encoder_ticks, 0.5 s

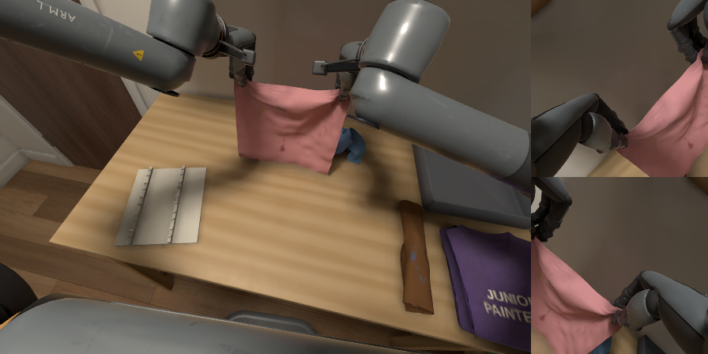R joints 56 55 -48 129 35 -90 70, 569 -88 271, 21 -2 -98, 98 6 21, 0, tips 16 39 125, 24 53 126, 6 50 126, -13 48 121. L joints 139 70 -144 128 45 -31 97, 588 121 272, 21 -1 -98, -95 24 -21, 0, tips 15 -38 125, 24 -52 125, 6 -51 126, -13 -47 121. Torso joints 595. Base. Head 8 55. Camera 122 10 579, 57 8 -82, 14 -99 0
2680,2678,1497,3515,2442,1027,2841,0,16,39,125,24,53,126,6,50,126,-13,48,121,3628,2839,414,3503,2557,1697,3153,0,15,-38,125,24,-52,125,6,-51,126,-13,-47,121,595,0,0,2048,2138,2674

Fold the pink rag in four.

2680,2678,1497,3515,2442,1027,2841,0,18,57,118,23,42,122,6,43,123,-13,48,121,3629,2839,414,3504,2557,1697,3153,0,19,-57,119,23,-42,122,6,-45,123,-12,-47,121,595,0,0,2048,2139,2674
